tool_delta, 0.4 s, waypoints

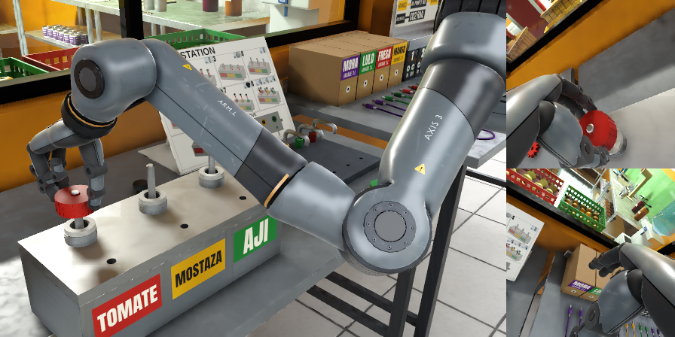R 348 77 1351, 0 100 -1, -49 1 87, 96, tips 17 -13 122, 29 106 123, 6 107 125, -18 107 121. L -242 346 635, -1 100 1, 88 1 -47, 49, tips 16 -14 124, 26 -79 125, 6 -79 124, -14 -42 57. Base. Camera 543, 1 43 90, 100 -3 0

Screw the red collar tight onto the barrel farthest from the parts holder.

R500500500r500500500 L500501533500500500485t501483498i499509499m500509498r500500500 B500500500
